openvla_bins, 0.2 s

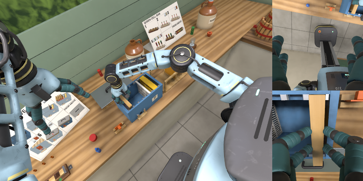R -78 47 784, 15 57 81, -75 60 -28, 16, tips 19 -16 130, 19 16 131, -19 16 131, -19 -16 131. L -201 48 368, 15 57 81, 64 -68 36, 112, tips 19 66 131, 19 -66 131, -19 -66 131, -19 66 131. Base. Camera 1673, -15 -57 -81

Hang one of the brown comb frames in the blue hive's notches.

129 130 130 128 128 128 4 128 128 128 128 128 128 128 128 128 128 128 128 128 128 128 128 128 128 255 128 128 128 128 128 128 128 128 128 128 128 128 128 128 128
